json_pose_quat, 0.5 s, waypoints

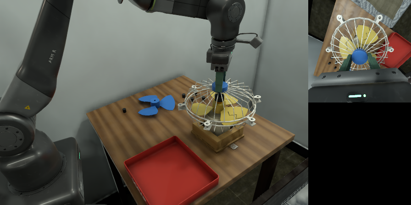R 675 -17 223, 0 0 -100, -69 -73 0, 48. Camera 308 -524 571, 22 81 -55, 94 -33 -11
{"arm": {"position": [0.675, -0.017, 0.223], "rotation": [0.001, -0.929, 0.371, 0.001], "gripper": 0.048}}

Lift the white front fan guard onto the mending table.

{"arm": {"position": [0.602, 0.017, 0.270], "rotation": [0.001, -0.946, 0.326, 0.001], "gripper": 0.038}}
